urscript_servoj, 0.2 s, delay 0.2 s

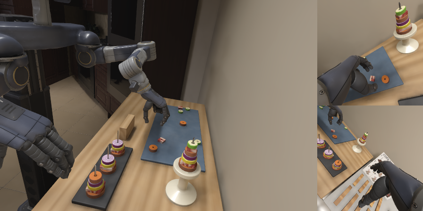R joints 76 82 -42 82 90 -102 -24, 443 -433 273, -1 1 -100, 88 48 0, 96, tips 15 -12 123, 21 106 124, 4 106 125, -13 107 122, -28 104 102. L joints 15 102 -93 91 65 -90 96, 529 30 157, 0 0 -100, -95 -32 0, 46, tips 15 -16 125, 24 -78 126, 6 -77 126, -10 -40 66, -22 -39 60. Torso joints 583. Base. Camera 717 -625 542, -24 88 -42, 94 32 12
servoj([1.3217, 1.4227, -0.7351, 1.4366, 1.5768, -1.7874, -0.4151]) # right
rq_move(0) # right
set_thumb([0.015, -0.012, 0.123]) # right
set_index([0.021, 0.106, 0.124]) # right
set_middle([0.004, 0.106, 0.125]) # right
set_ring([-0.013, 0.107, 0.122]) # right
set_little([-0.028, 0.104, 0.102]) # right
servoj([0.2615, 1.7757, -1.6238, 1.5953, 1.1273, -1.5690, 1.6745]) # left
rq_move(133) # left
set_thumb([0.015, -0.016, 0.125]) # left
set_index([0.024, -0.078, 0.126]) # left
set_middle([0.006, -0.077, 0.126]) # left
set_ring([-0.010, -0.040, 0.066]) # left
set_little([-0.022, -0.039, 0.060]) # left
set_torso([0.583])
set_base([0.000, 0.000, 0.0000])

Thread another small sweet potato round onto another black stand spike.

servoj([1.3217, 1.4231, -0.7352, 1.4352, 1.5766, -1.7875, -0.4164]) # right
servoj([0.5379, 1.7425, -1.6394, 1.6532, 1.0865, -1.4194, 1.5133]) # left
set_middle([0.006, -0.078, 0.126]) # left
set_little([-0.021, -0.039, 0.060]) # left
